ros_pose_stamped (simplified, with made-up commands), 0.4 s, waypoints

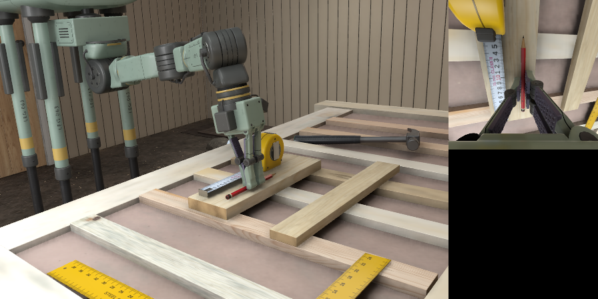R 949 -205 84, 20 0 -98, 98 0 20, 6. Camera 1464 -843 385, -64 71 -28, 75 66 -6
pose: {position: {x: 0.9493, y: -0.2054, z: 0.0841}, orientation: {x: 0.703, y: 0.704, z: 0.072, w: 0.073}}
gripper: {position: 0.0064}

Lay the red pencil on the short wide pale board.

pose: {position: {x: 0.9501, y: -0.2057, z: 0.0850}, orientation: {x: 0.703, y: 0.703, z: 0.073, w: 0.071}}
gripper: {position: 0.0196}
